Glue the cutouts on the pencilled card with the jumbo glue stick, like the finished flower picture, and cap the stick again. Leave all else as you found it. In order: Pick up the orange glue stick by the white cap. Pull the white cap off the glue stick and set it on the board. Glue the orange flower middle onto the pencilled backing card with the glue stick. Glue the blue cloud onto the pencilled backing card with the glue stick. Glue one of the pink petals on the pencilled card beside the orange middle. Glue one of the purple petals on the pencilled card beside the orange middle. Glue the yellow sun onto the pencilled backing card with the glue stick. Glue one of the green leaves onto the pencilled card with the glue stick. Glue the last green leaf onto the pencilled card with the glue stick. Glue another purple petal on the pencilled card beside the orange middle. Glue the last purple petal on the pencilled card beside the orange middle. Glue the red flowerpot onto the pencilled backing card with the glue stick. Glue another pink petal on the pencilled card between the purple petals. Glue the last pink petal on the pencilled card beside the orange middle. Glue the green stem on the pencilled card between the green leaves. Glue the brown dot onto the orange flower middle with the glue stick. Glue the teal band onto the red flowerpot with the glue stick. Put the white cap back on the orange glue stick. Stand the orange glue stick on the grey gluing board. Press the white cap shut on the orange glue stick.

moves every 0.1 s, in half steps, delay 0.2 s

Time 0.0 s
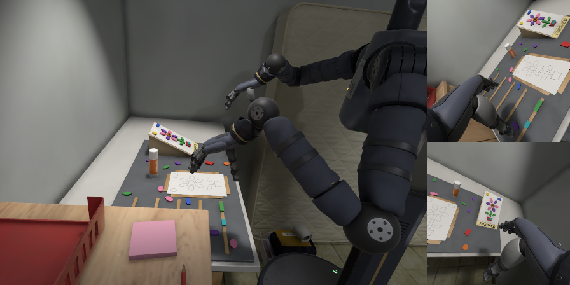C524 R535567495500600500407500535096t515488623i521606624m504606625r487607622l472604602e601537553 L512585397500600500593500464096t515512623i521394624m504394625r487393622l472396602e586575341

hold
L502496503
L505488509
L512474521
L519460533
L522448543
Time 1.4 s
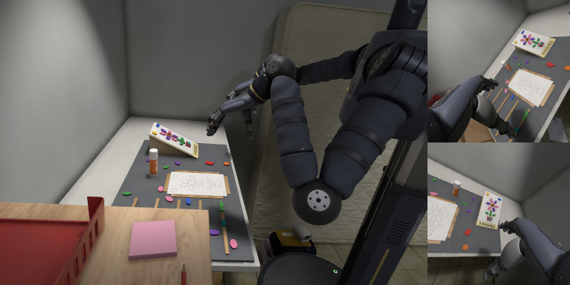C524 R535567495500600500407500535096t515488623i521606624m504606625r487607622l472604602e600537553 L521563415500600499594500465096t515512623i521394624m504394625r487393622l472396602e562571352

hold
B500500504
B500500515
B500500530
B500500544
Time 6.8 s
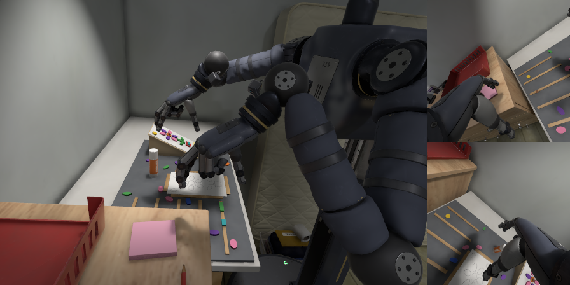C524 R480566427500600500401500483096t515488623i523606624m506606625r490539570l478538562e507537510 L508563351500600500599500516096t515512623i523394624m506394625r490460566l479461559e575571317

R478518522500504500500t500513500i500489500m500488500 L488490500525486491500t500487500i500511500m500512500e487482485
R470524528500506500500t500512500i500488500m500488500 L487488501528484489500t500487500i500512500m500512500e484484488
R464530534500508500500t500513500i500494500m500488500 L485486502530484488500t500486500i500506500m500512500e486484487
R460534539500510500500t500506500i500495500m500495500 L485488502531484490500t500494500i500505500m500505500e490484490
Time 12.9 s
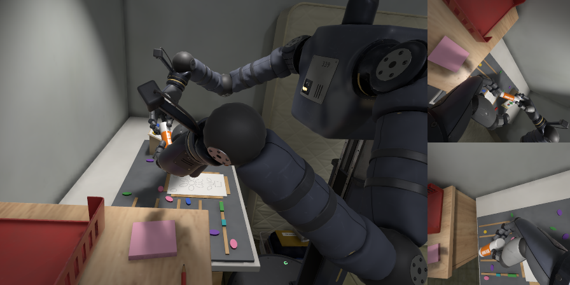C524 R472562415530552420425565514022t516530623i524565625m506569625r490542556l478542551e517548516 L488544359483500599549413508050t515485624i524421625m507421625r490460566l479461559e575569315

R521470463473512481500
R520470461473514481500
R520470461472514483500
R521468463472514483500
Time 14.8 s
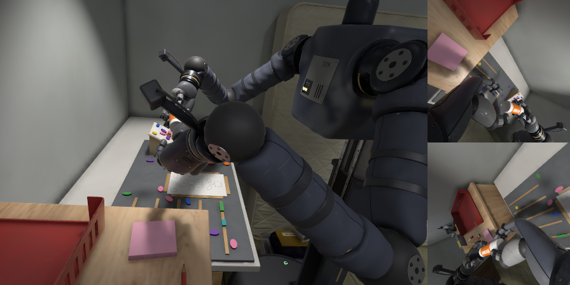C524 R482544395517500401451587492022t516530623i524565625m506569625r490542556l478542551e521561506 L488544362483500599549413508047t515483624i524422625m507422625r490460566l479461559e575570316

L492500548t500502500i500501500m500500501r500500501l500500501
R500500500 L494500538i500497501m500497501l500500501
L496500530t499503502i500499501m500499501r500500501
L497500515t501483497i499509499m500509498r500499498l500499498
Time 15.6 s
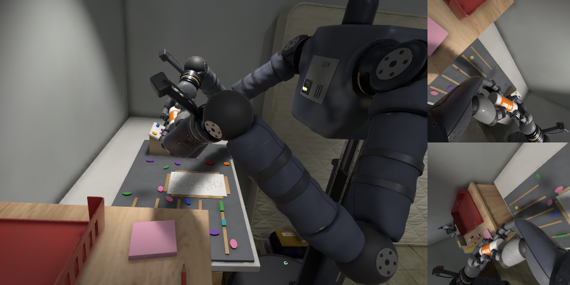C524 R482544395517500401451587492022t516530624i524565625m506569625r490542556l478542551e521561506 L486545378482500598549413509023t516470623i523431625m506432624r490460564l479461558e570573322

Lt503468487i498514496m499512495r500500497
Lt503473489i498512496r500500497l501500497
Lt502475491i498513496r500500497
Lt502478493i498512497m500511497l501499498
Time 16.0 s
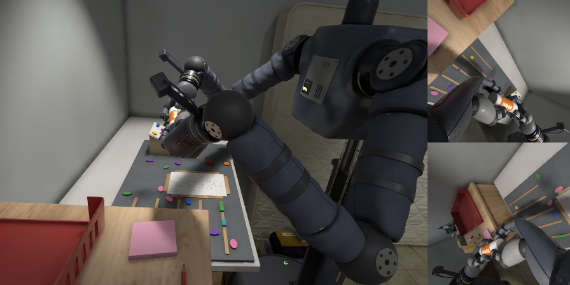C524 R482544395517500401451587492022t516530624i524564625m506569625r490542556l478542551e521561506 L486545378482500598549413509022t516469623i524432625m505433624r491460563l479461557e570573322

Rt501530487i498487496r500501500 Lt502481494i499510498m501509497r500500497l500500498
Rt501532486i498486496m499482493 Lt502480493l500500498
R500500504t502534484i498485495m499481492 L501500497t504468486i498517495m500515494r499500497l500500498
R499500507 L502500495t504465484i497518494m499517493l500499498
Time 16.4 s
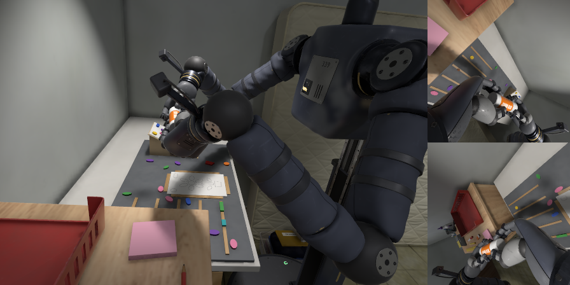C524 R482544395517500401451587492022t515530624i524565625m506569625r490543556l478542551e521561506 L486545378482500598549413509022t515470624i524433625m506433625r491460560l479460554e570573322

R499500510 L501500490t504464483i497520493m499518492r500499498
R498500513 L501500486t504464483l500499499
R495500516 L502500483
R497500515 L504500486m500518492r499499499l500499499
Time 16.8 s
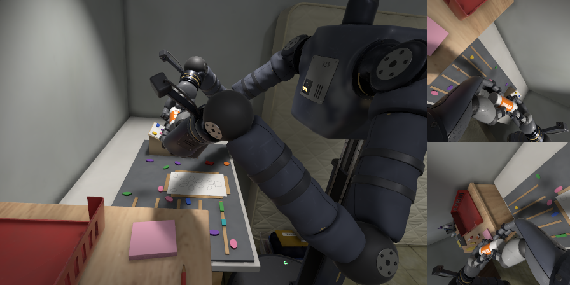C524 R482544396517500401451587491021t515530623i524564625m506569625r490543556l478542551e522561507 L486545377482500598549413509021t516469624i524433625m506433625r490459557l479460552e571573321

R498500513 L504498486e504502500
R497500515 L505498484
R497500515 L503500485r500498499
R497500515 L503500485
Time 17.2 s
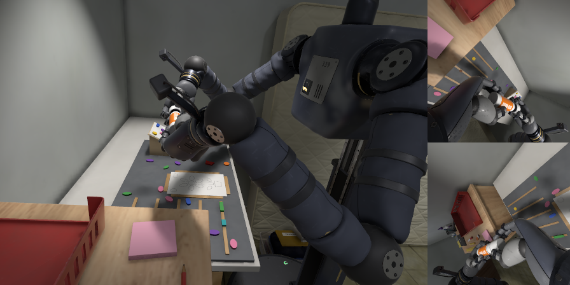C524 R481544399517500401451587492021t515531623i524564625m506569625r490543556l478542551e523561509 L487545374482500598549413509021t516469624i524433625m506433624r490459556l478459551e572572321

hold
hold
hold
hold
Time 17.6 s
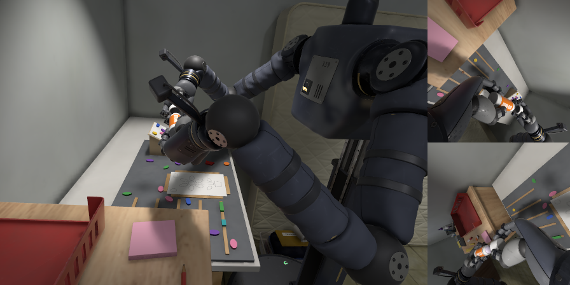C524 R481544402517500401451587492021t515531623i524564625m506569625r490543556l478542551e524560512 L487545371482500598549413509021t516469624i524433625m506433624r490457556l478458551e573572320

hold
R498500513t502530487i497487495m500482492 L502500487t504467485i497518494m499517493
R495506524503500501500t502528488i498488496m500483493 L506500478498500501500t504469487i497517495m499516494
R489520529513496507500t501526489i498489496m499484493 L510508485493508508500t504471488i497516495m500515495
R483534530525494511500t501525490i498490497m499485494 L512516498490516515500t504472489m500514495
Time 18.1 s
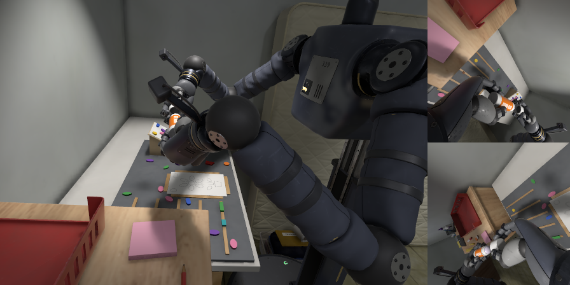C524 R480545404517501401451587492022t515530623i524564625m507569625r490543556l478542551e524560513 L488545369482501598549413510021t516469624i524433625m506433625r490457556l478458551e574572319

R477542529530492513500t501525491 L513522511487522519500t503473489i498515495
R475544530531490515500t501524491i498491497 L514522520485524522500t503473490m500513495
R475546530531490515500m500486494 L513522523485524522500t502474490m500513495
R477546529531492515500t501524491 L514522524485526522500
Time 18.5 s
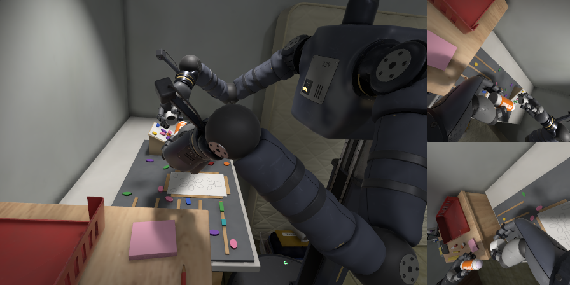C524 R476555411522523405443582506022t515530624i523564625m506569625r490543556l478542551e522555516 L491550370496508600562422509022t516469624i524433625m506433625r490457556l478458551e576572318

R477544529531492515500 L514522524485526522500
R478546531531490515500 L514522524485524522500
R477546529531490515500 L514522524485524522500
R479546528531492515500t501523492m500486495 L514524524485524522500
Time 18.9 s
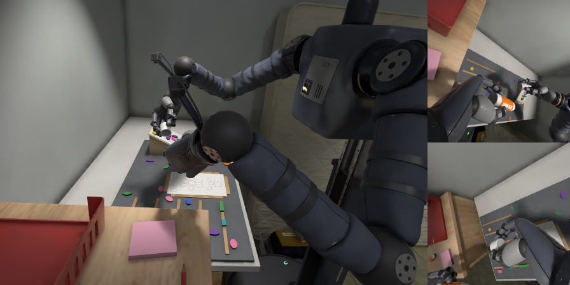C524 R471564417524544413434573519022t515530623i523565625m506569625r490543556l478542551e520552517 L494554375511519598574433504022t516470624i524433625m506433625r490457556l478458551e575572319

R479546528531492515500 L514522524485524522500i497514496
R479546528531492515500 L516522525485524522500
R478546526529490516500i499492498m499487495e490488499 L516522525486524524500
R478548526529490516500 L514522524487526521500
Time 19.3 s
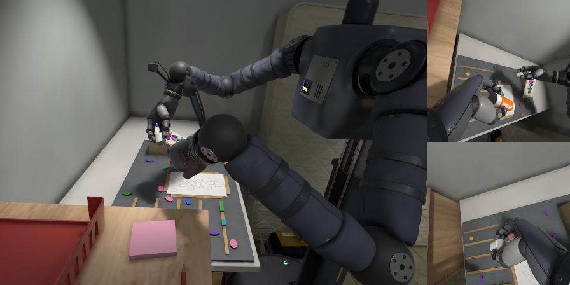C524 R466576424524566428425559530022t515529624i523564625m507569625r490543556l478542551e518550517 L498560380525533591585447496022t516470624i524433625m506433625r490457556l478458551e575573320

R479546528531492515500 L514522524487526521500
R481546527531492515500i499491497 L515522526485524522500
R481548527531492515500 L517522527485524522500
R480548525531492515500 L516520525485524522500
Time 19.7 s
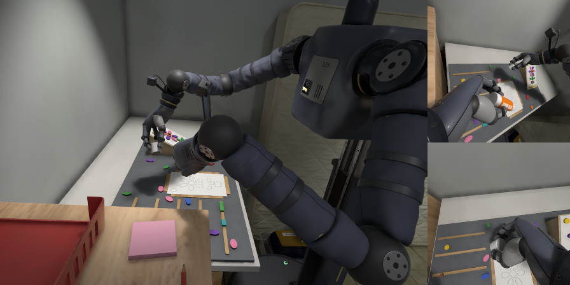C524 R461587431520583447417543536022t515530624i523565625m506569625r490543556l478542551e516548516 L502566385535548581591461484022t516470624i524433625m506433625r490457556l478458551e574573320

R480548525531490515500 L516522525485524522500
R480548525531490515500 L516522525485524522500
R481550527529492516500 L516522525487524521500
R481550527529492516500 L517522527487524521500
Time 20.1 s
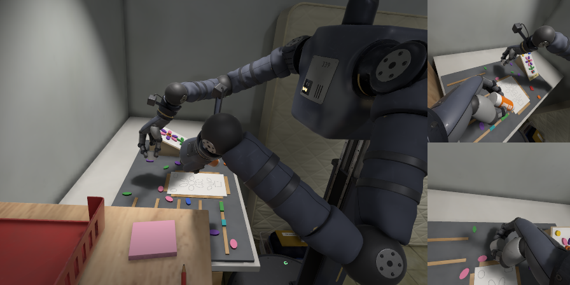C524 R456598438513594470411524537022t515530624i524564625m506569625r490543556l478542551e515548513 L505572391539563567592474470022t516470624i524433625m506433625r490457556l478458551e574574321

R481550524531490515500e496504484 L517522527485524522500
R483550523529492516500e495504482 L517522527485524522500e497506511
R488550516519496510500 L517522527485524522500
R493552508509498504500 L517522527485524522500
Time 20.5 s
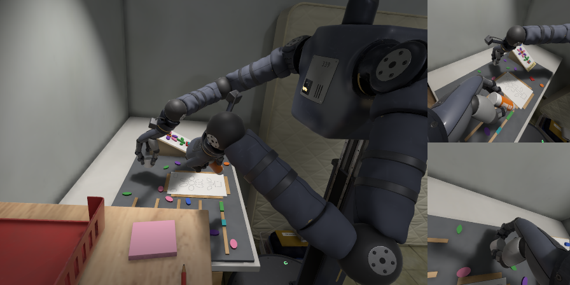C524 R451609445503600493406505534022t515530624i524564625m506569625r490543556l478542551e514550510 L509577396539576552588486456022t516470624i524433625m506433625r490457556l478458551e573574322

R497544506504498503500 L517522527486526524500
R501534502 L519522526487526521500
R502522499 L519522526487524521500
R502514499 L519524526485524522500
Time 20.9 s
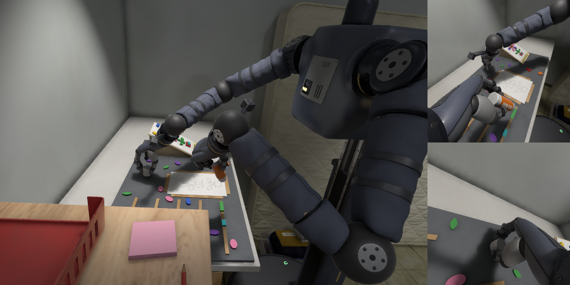C524 R450620447500600500405500533022t515530624i524564625m506569625r490543556l478542551e515553507 L513583401533588536580494440022t516470624i524433625m506433625r490457556l478458551e572575324

R500508500 L519524526485524522500
L519524526485524522500
L521524525485524522500
L521524525487524521500
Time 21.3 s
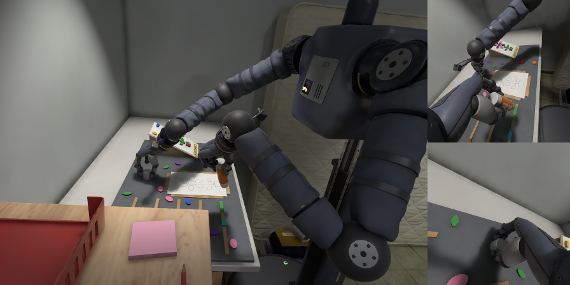C524 R450623447500600500406500533022t515530624i524564625m506569625r490543556l478542551e516554506 L517589407521596518566500425022t516470624i524433625m506433625r490457556l478458551e571576326

L520524528487524521500
L519524526487524521500
L516520521487522519500
L513514515492516514500
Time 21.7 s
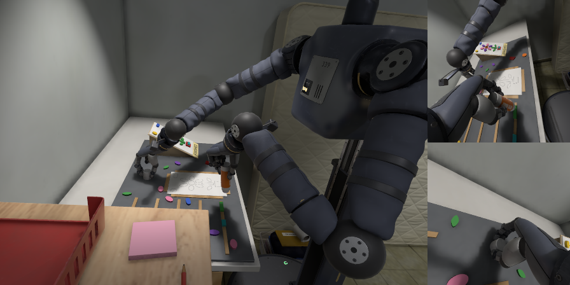C524 R450623447500600500406500533022t515530624i524564625m506569625r490543556l478542551e516554506 L521594412508599506553501415022t516470624i524433625m506433625r490457556l478458551e571576327

L508506509496508509500
hold
hold
hold
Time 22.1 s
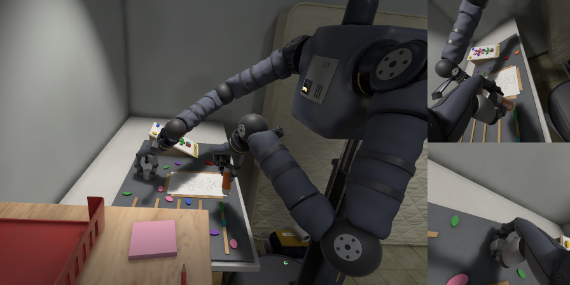C524 R450623447500600500406500533022t515530624i524564625m506569625r490543556l478542551e516554506 L522597414499600500544500410022t516470624i524433625m506433625r490457556l478458551e570577329

R500498500t501512497i499496499m500493498
Rt500501500i500499500m500499500 Lt502475491
Rt500499500i500502500m500502500
R500498500t500498500i500503500m500503500
R500490500t500497500i500504500m500504500
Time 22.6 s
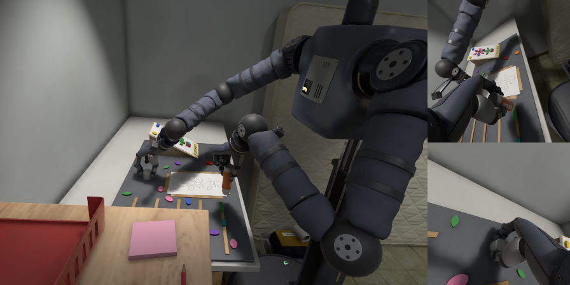C524 R450623447500600500406500533025t515528624i524565625m506570625r490543556l478542551e515554506 L522597414499600500544500410022t516470624i524433625m506433625r490457556l478458551e570577329

R500480500t500491500i500507500m500507500r500499502l500499501
R501466502i500507500m500505500r500500504l501497503
R500456500m501501500r500498506l500499504
R500462500r500499503l500499503
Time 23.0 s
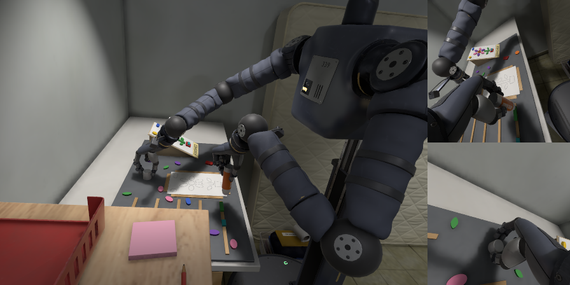C524 R450619447500600500406500533036t515522624i524571625m506576625r490542557l478541551e515554506 L522597414499600500544500410022t516470624i524433625m506433625r490457556l478458551e570577329

R500474500r500500502l500501504
R500486500r500500502l501499504e495488503
Rl501499504 L500500500
Rr500500502
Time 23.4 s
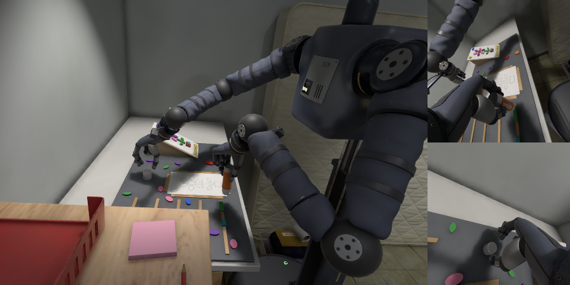C524 R450612447500600500406500533042t515518624i524575625m507575625r490542562l478540557e514550508 L522597414499600500544500410022t516470624i524433625m506433625r490457556l478458551e570577329

Rr500500502
Ri500501501
Rt500497501i499505502m499496498r500499501
Rt500488502i497515502m499481487r500499501
Rt501478501i495524500m499473471
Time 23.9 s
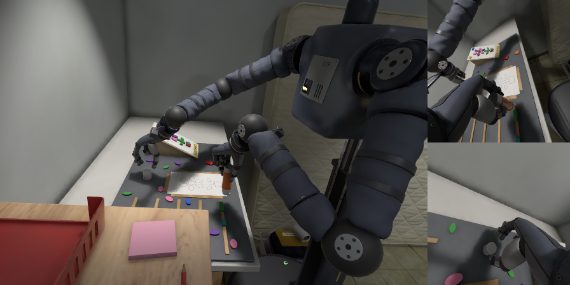C524 R450612447500600500406500533042t515518624i524575625m507575625r490541565l479539559e514550508 L522597414499600500544500410022t516470624i524433625m506433625r490457556l478458551e570577329

Rt501475498i494524497m500475457
Rt500481497i494515496m501487468
Rt500490498
Rm500499493
